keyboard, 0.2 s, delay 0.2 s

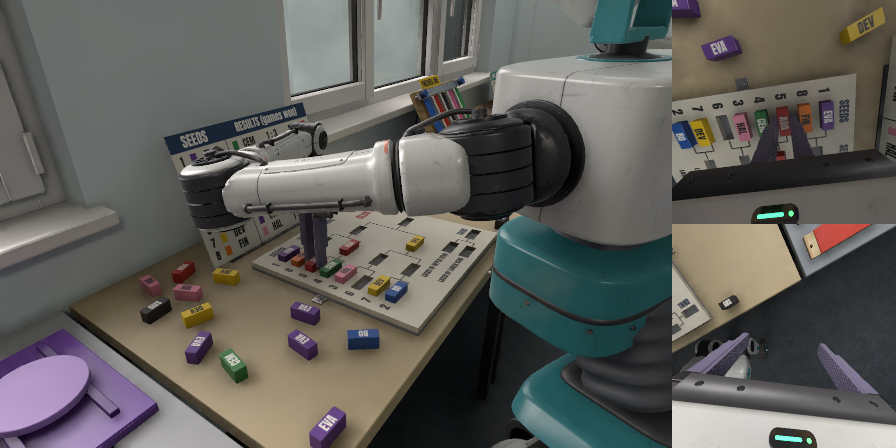R 585 314 991, 0 100 0, 95 0 30, 128. L -61 457 785, 0 100 0, -80 0 59, 20. Base. Camera 488, -2 43 90, 100 4 0

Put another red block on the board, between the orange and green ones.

L> z15
